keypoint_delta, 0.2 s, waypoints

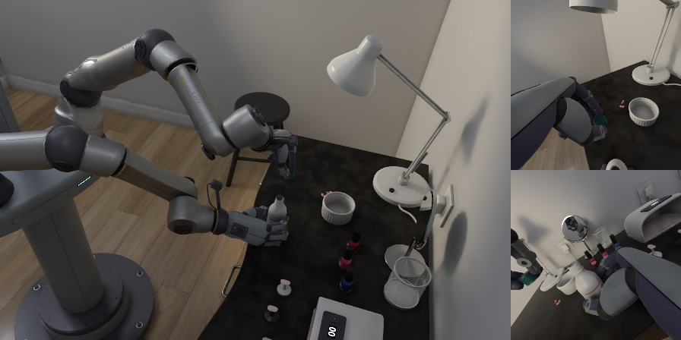R 97 808 730, 64 38 67, 72 0 -69, 35, tips 17 23 137, 25 74 138, 6 75 137, -14 73 134. L 120 705 805, 32 94 -6, -26 3 -97, 19, tips 17 -30 137, 24 -68 138, 5 -65 137, -11 -27 71. Camera 1631, 3 66 75, 100 -5 0

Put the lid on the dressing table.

R500504501510500489489500509t499532491i500484495m500488495r499495499 L507528531501500511498500481t502481495i499511497m500507497r500500500
